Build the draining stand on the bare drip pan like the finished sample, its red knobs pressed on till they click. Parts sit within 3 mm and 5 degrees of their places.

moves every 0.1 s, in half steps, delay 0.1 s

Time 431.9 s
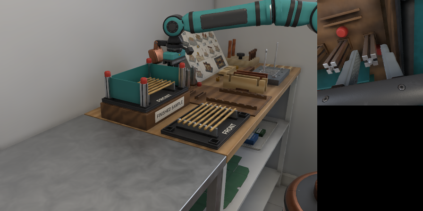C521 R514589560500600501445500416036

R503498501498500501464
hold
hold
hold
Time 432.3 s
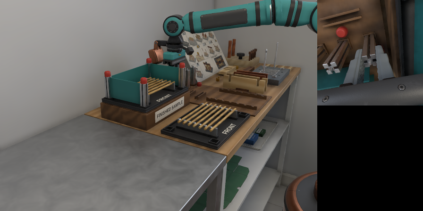C521 R514589560499600500445500416019

R502494499
R502480499
R503460498
R506428498
R509400496
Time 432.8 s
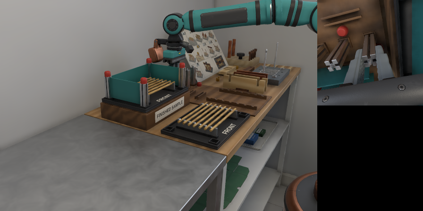C521 R514586559499600500445500416019

R521384489
R538384478
R561408462
R581438445500498500500
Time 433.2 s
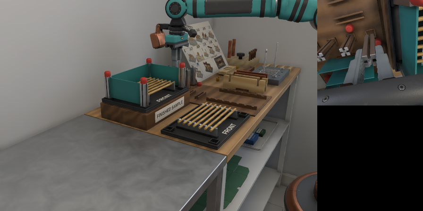C521 R517569557499600500445499416019

R590466422500490500500
R587486403500480500500
R568498390500468500500
R543506385499458498500
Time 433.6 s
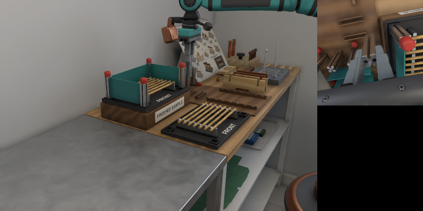C521 R530564545499600500450500413019

R518508390499452498500
R500508396499450498500
R486508403500450500500
R477506407500448500500
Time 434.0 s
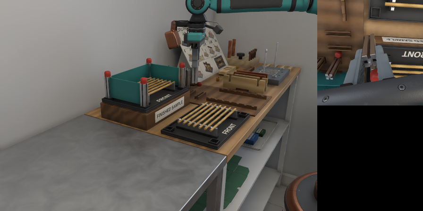C521 R533566528500600500474500404019

R471506410498448500500
R468506414498448500500
R466508415498450500500
R464508415500450500500
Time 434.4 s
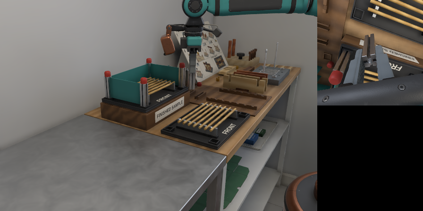C521 R528567515500600500502500400019

R462508416500448500500
R461506417500448500500
R463506418498448502500
R462506417498450501500
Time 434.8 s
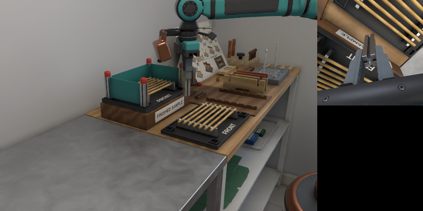C521 R521569501500600501529500404019

R463508416499450502500
R462508415500448500500
R463508414500448500500
R463508417500448500500
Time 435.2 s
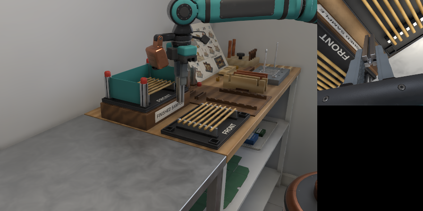C521 R515570488500600500554500416019

R464512419500450500500
R466518421499452502500
R469534430499458501500
R476550443499466501500
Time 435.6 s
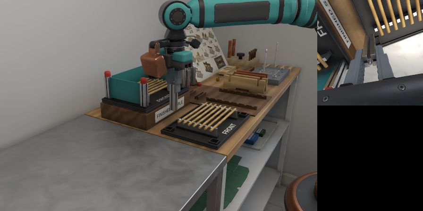C521 R509573476500600500575500434019

R484554462500476500500
R491548479
R499530491
hold
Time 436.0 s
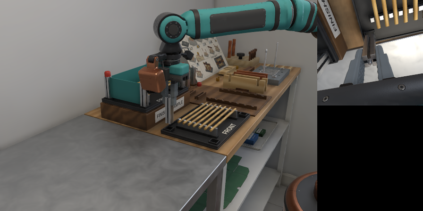C521 R506581470500600500583500444019

hold
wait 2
R503504501
R503510501
R503518501
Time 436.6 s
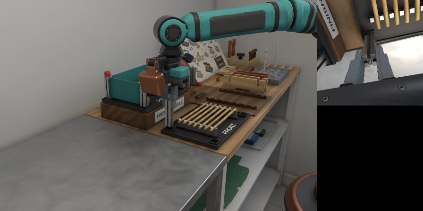C521 R506583469500600500583500444019

R502522499498500501500
R502524499
R503522501
R503516501
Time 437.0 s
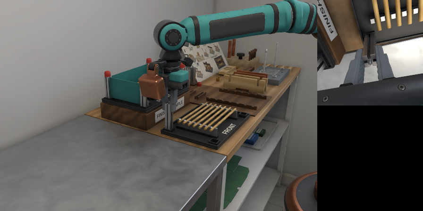C521 R506586469499600500583501444019

hold
hold
hold
R502500499500500500513
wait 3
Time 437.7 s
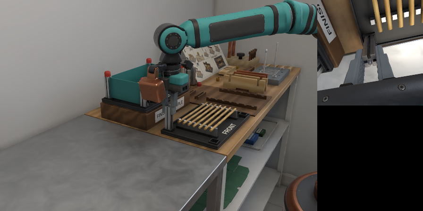C521 R506588470499600500583500444019

hold
R504498499
R504488499
R503472501
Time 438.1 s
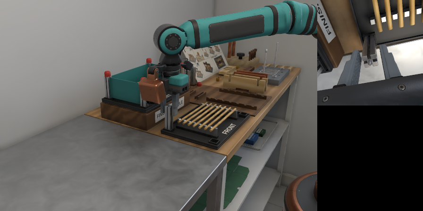C521 R506589469499600500583500444032

R503448501
R504422502
R506400513500500500504
R508388530
